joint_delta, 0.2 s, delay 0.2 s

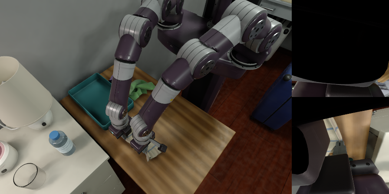R joints -17 75 5 66 0 34 -73, 533 -42 38, -1 0 -100, 100 0 -1, 2. L joints -15 58 43 44 0 36 -76, 518 67 38, 0 -1 -100, -100 0 0, 3. Torso joints 815. Base. Camera 706 275 790, -43 -42 -80, -68 73 -2

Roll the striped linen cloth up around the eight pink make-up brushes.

R503513491480500516497521 L502516485486500513498518 B500500500
